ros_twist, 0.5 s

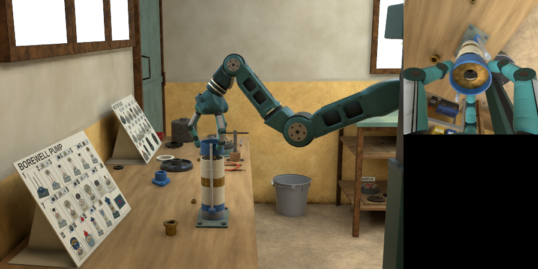R 242 546 241, 0 0 -100, 1 -100 0, 66, tips 0 -41 152, 35 20 152, -36 21 152. Base. Camera -1220 456 565, 98 8 -20, 8 -100 -2

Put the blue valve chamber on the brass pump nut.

twist: {linear: {x: -0.001, y: 0.002, z: -0.018}, angular: {x: 0.00, y: 0.00, z: 0.00}}
gripper: {position: 0.051}
thumb: {thumb_x: 0.000, thumb_y: 0.000, thumb_z: -0.002}
index: {index_x: 0.002, index_y: 0.000, index_z: 0.001}
middle: {middle_x: 0.000, middle_y: 0.000, middle_z: 0.000}
cmd_vel: {linear: {x: 0.000, y: 0.000}, angular: {z: 0.000}}
